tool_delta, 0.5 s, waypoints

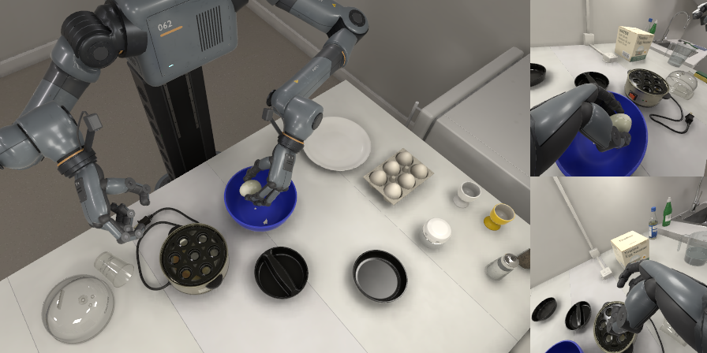R -213 636 332, 74 67 4, -10 17 -98, 21, tips 17 21 107, 26 72 108, 6 43 74, -13 40 66. L -30 811 503, -71 70 -5, -20 -14 97, 35, tips 17 -20 124, 26 -71 124, 6 -73 125, -13 -41 57. Camera 898, 1 83 55, 100 -1 0

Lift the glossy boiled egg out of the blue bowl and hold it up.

R510492513501499499501t500499501i500501501m500500501r500500500 L529490460482514471485t501486497i499505499m500508498r500500500
